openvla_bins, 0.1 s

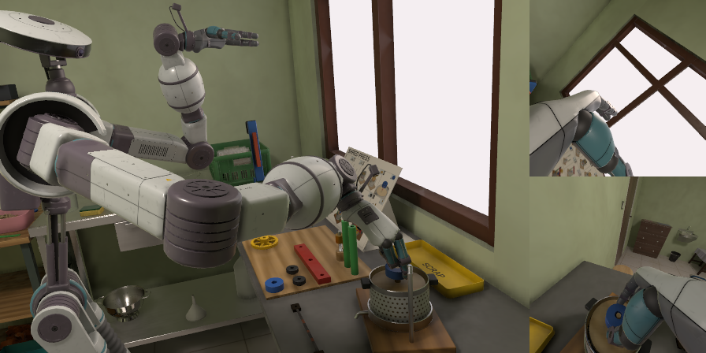R 307 205 973, 44 84 32, 22 25 -94, 29, tips 21 24 153, 22 91 155, 9 56 79. L -64 -449 1360, 93 16 -33, -36 25 -90, 119, tips 21 14 152, 30 -130 154, 6 -130 154. Base. Camera 631, -11 -96 -26

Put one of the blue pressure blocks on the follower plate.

129 132 129 128 128 128 30 128 128 128 128 128 128 128 128 128 128 128 128 128 128 128 255 128 128 128 128 128 128 128 128 128 128 128 128
